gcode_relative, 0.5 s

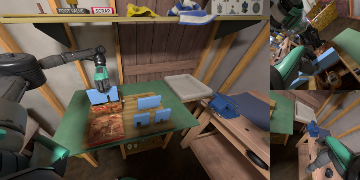R 397 -417 275, 0 0 -100, 100 0 0, 96, tips 15 -12 123, 21 106 124, 4 106 125, -13 107 122, -28 104 102. L 425 384 233, -2 -1 -100, 85 53 -2, 14, tips 15 -32 124, 21 -62 125, 4 -61 125, -12 -60 122, -27 -60 109. Base. Camera 91 32 571, 73 29 -62, 36 -93 -1

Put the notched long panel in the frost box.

T2 G91 G1 X2.3 Y-3.1 Z-36.1 A0.0 B0.0 C-1.5 S0.0
